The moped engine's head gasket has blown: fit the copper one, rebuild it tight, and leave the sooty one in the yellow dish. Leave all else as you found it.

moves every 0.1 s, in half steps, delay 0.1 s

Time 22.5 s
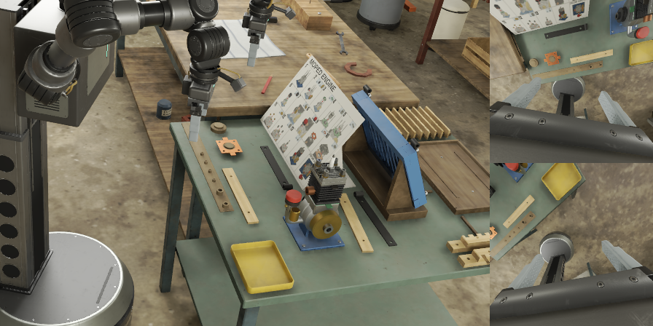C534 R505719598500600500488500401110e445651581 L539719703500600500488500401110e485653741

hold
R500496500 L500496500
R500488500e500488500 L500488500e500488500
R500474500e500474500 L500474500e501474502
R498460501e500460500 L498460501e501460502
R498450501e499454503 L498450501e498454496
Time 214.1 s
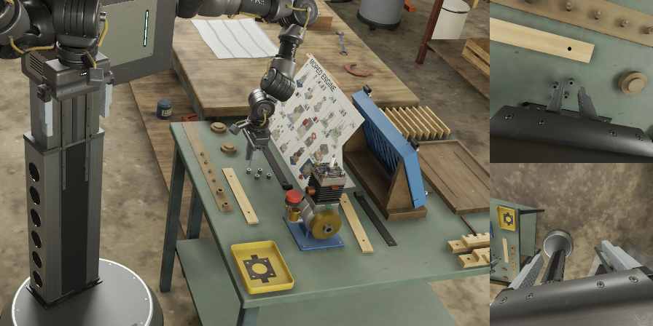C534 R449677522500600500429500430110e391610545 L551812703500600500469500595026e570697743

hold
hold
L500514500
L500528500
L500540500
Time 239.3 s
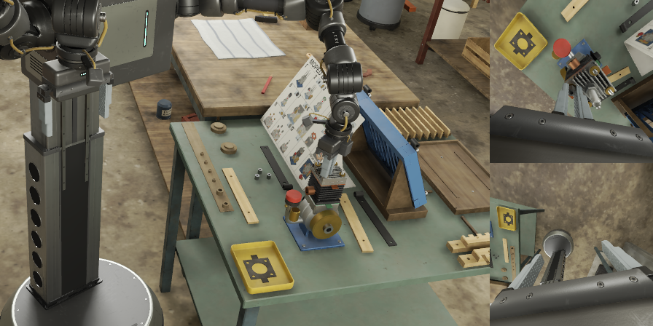C534 R449677522500600500429500430110e391610545 L596764630500600500566500575012e578666682

L500500500500628500500e500500500
L500500500500626500500e500500500
L500500500500626500500e501504502
L500500500500626500500
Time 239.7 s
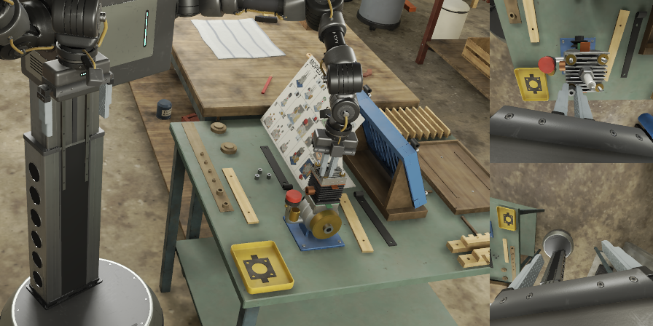C534 R449677522500600500429500430110e391610545 L596764630500600500600500497012e578666682

L500500500500626500500e500500500
L500500500500618500510
L500500500500578500509
L500500500500534500500
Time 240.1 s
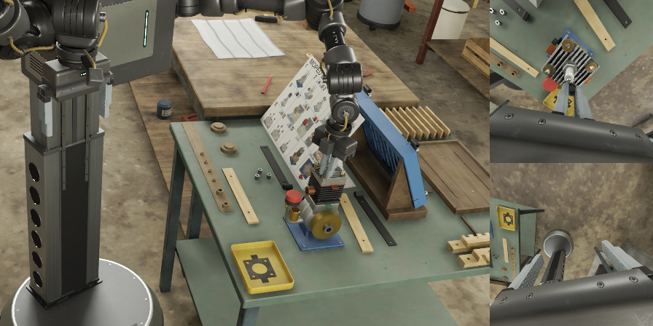C534 R449677522500600500429500430110e391610545 L596764630500600500566500425012e578666682

hold
L500500500500492500500
L500500500500450500500
L500500500500406500500
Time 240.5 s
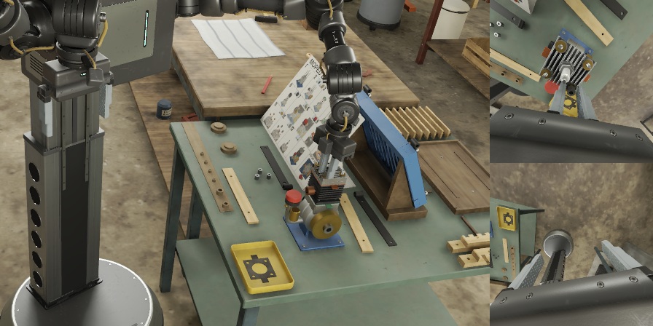C534 R449677522500600500429500430110e391610545 L596764630500600500564500423021e578666682

L498500501500380500500
L498500501500376500500
L500500500500374500500
L500500500500374500500
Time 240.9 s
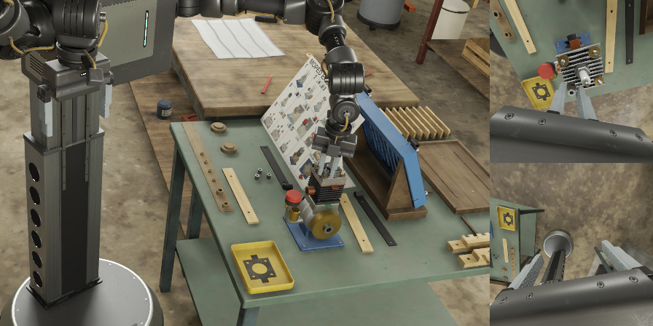C534 R449677522500600500429500430110e391610545 L596764630500600500600500493021e579670683

L500500500500372500500e501508502
L500500500500372500500e500500500
L500498500500374500500e499494498
L498498501500374500500e499500498
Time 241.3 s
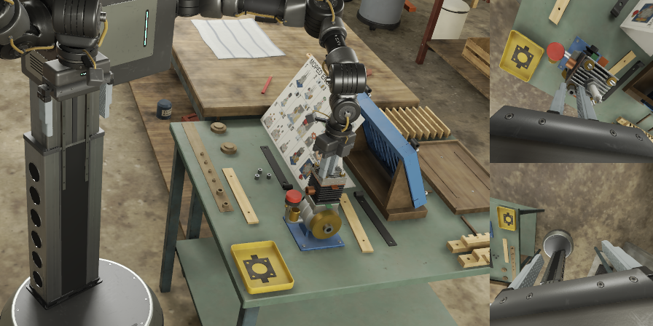C534 R449677522500600500429500430110e391610545 L596764630500600500569500572021e579672684

L500498500500374500500e499498498
L500500500500372500500
L500500500500374500500e499498498
L501500502500374500500
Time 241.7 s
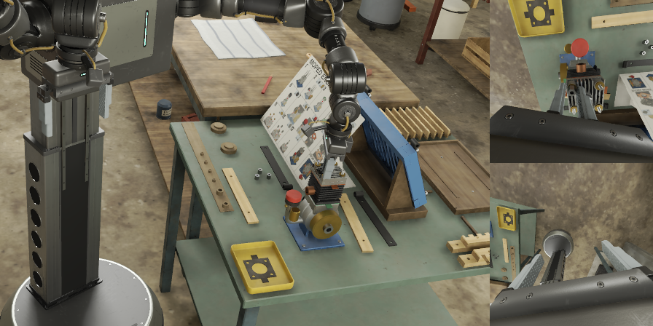C534 R449677522500600500429500430110e391610545 L596763630500600500490500599021e579672684

L500500500500374500500e499494498
L498502501500374500500
L499498498500372500500e499492498
L500500500501374502500
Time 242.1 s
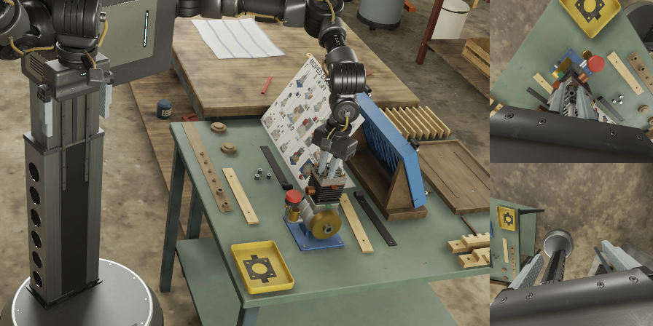C534 R449677522500600500429500430110e391610545 L596764630500600500417500556021e579672684

L500498500500374500500e500496500
L499502503500374500500e500502500
L500500500500374500500e499494498
L500500500500374500500
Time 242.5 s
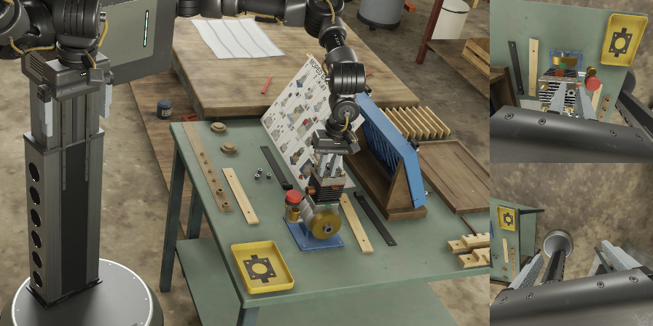C534 R449677522500600500429500430110e391610545 L596764630500600500407500462021e579672684

L500498500500374500500e501510502
L499500503500380500479
L500500500500422500500
hold
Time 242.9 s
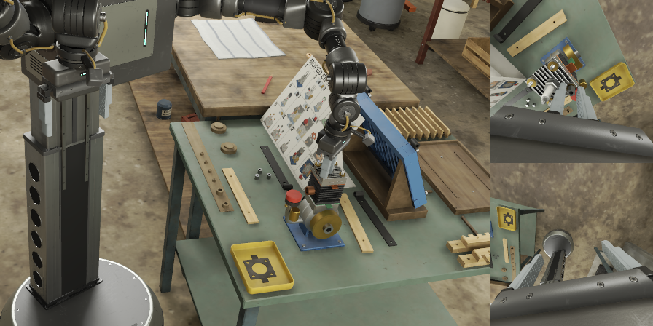C534 R449677522500600500429500430110e391610545 L596764630500600500455500410021e579674685

hold
hold
hold
L500498500500508500500
L500498500500550500500
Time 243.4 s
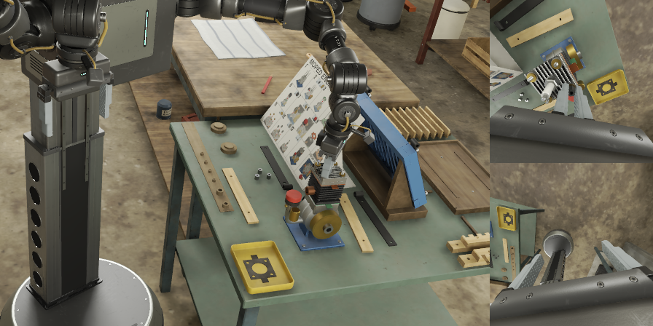C534 R449677522500600500429500430110e391610545 L596764630500600500461500408012e579675685

L500498500500596500500e498480496
L500498500500622500500
L500498500500628500500
L500498500500628500500e496476493
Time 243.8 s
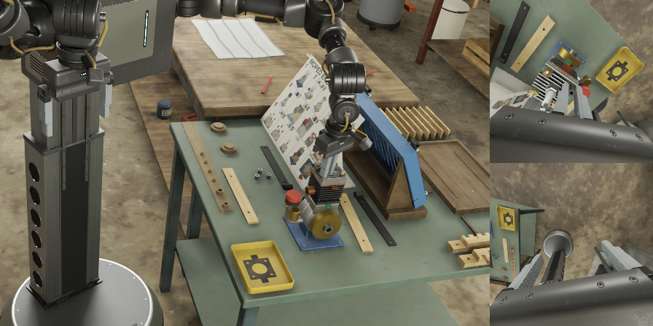C534 R449677522500600500429500430110e391610545 L596764630500600500419500441012e579672684

L500500500500630500500
L500500500500628500500
L500500500500628500500
L500498500500628500500
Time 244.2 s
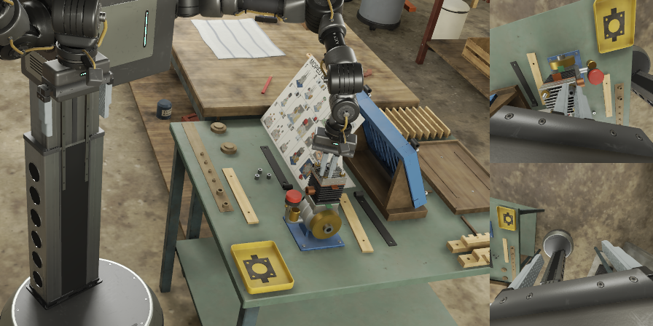C534 R448677522500600500429500430110e391610545 L596764630500600500403500526012e579668683

L500498500500630500500e500498500
L500498500500630500500
L500498500500630500500e501504502
L500498500500628500500
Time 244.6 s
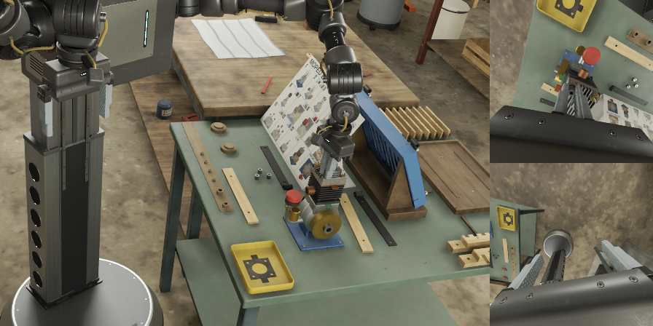C534 R449677522500600500429500430110e391610545 L596764630500600500460500591012e578667682

L500500500500628500500e500500500
L500500500500630500500e500500500
L500500500500632500500e501504502
L500500500500630500500e501504502
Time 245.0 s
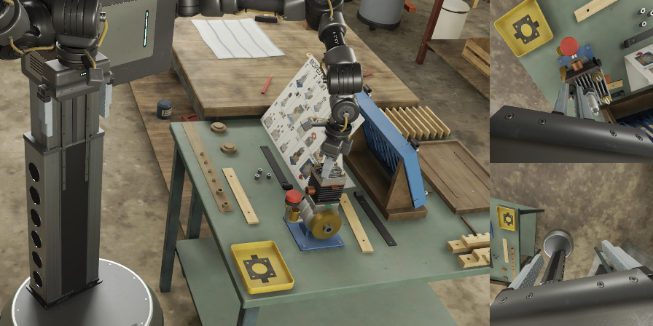C534 R449677522500600500429500430110e391610545 L596764630500600500545500589012e578666682

L500500500500630500500
L500500500500628500500e500500500
L500500500500628500500
L500498500500622500500e502508504
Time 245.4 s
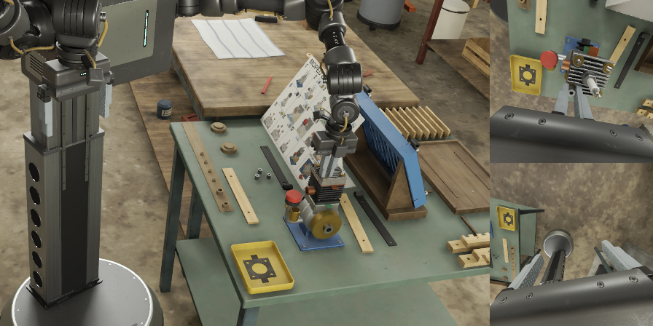C534 R449677522500600500429500430110e391610545 L596764630500600500598500520012e578666682

L500498500500612500500
L500498500500592500500
L500498500500570500500
L500498500500542500500
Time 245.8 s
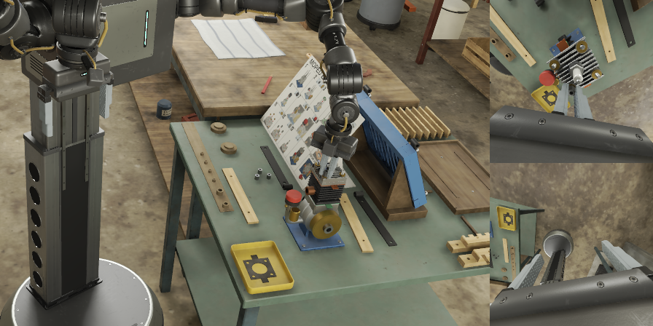C534 R449677522500600500429500430110e391610545 L596764630500600500586500449012e578667682

L500498500500520500500
hold
hold
L500498500500502500510
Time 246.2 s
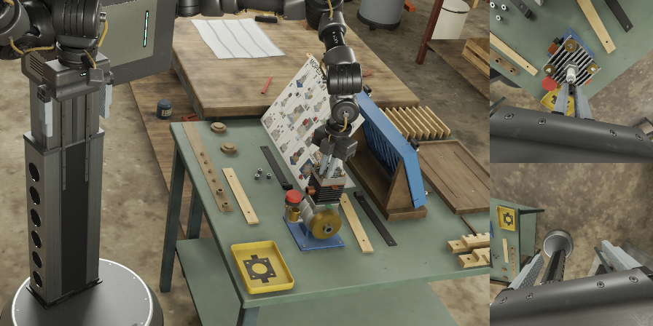C534 R449677522500600500429500430110e391610545 L596764630500600500575500434012e578666682

L500498500500502500508
hold
hold
hold
